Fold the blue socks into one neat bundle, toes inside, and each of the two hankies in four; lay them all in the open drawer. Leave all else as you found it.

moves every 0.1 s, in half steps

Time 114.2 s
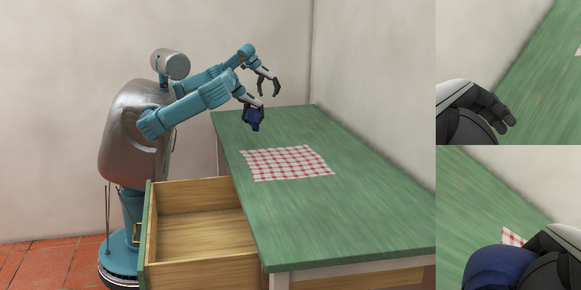C522 R532635648499600500599501487004t515534623i521553625m505554624e493584579 L554620709499600500403500524046t515484624i521423625m504423625e492606765

B501504487
B501504486
B501504486
B502504485
B502504484
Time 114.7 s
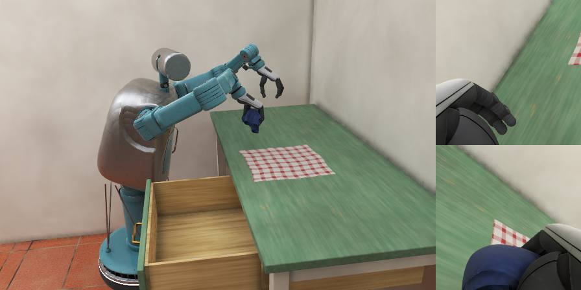C522 R531635643499600500598501481004t514534623i521553625m505554624e489584576 L557620702499600500404500529046t515484624i521423625m504423625e498606762

B502505483
B502505483
B502505483
B502504484
B501504485
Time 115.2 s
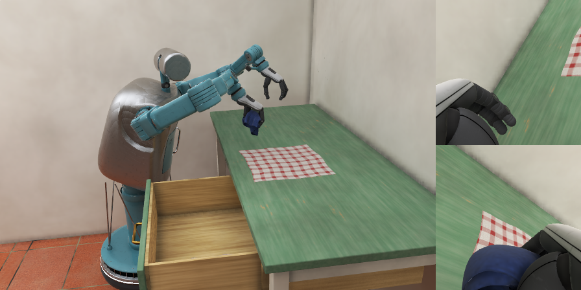C522 R531635636499600500597501475004t514534623i521553625m505554624e484584573 L560620694499600500406500535046t515484624i521423625m504423625e505606757

B501504486
B501504487
B502503489
B501502491
B501502492
